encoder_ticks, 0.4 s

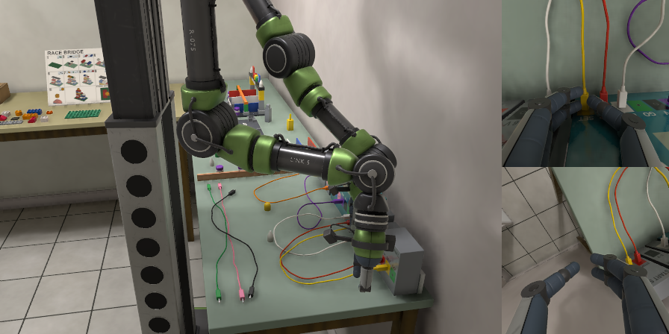R joints 21 -7 96 -26 -84 -100, 387 -358 901, 4 24 -97, 17 96 24, 15, tips 0 -17 146, 12 16 147, -12 16 147. L joints -45 34 24 -26 -93 -37, 431 -65 839, -5 4 -100, -4 100 4, 5, tips 0 10 144, 12 -12 147, -12 -11 147. Torso joints 816. Base. Camera 181 -1071 1508, -2 90 -44, 100 2 -2
2291,1967,3138,1757,1096,914,15,0,-17,146,12,16,147,-12,16,147,1537,2439,2322,1757,989,1627,5,0,10,144,12,-12,147,-12,-11,147,816,0,0,2048

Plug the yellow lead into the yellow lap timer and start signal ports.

2288,1970,3134,1755,1095,917,16,0,-17,146,12,15,147,-12,16,147,1553,2437,2336,1752,999,1615,0,0,-4,137,12,2,142,-12,3,141,816,0,0,2048
